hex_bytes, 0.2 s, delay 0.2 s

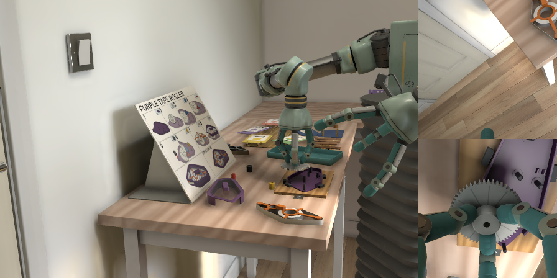R 227 370 1283, 0 100 0, 75 0 -67, 22, tips 0 -20 146, 16 9 146, -16 10 146. L 254 239 857, -70 64 32, 47 8 88, 142, tips 0 82 147, 71 -41 147, -71 -41 147. Base. Camera 441, -1 23 97, 100 4 0

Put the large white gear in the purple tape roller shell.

807814848800800800F26800800800800800800800800800800800800800800800000800800800800800800800800800800800800
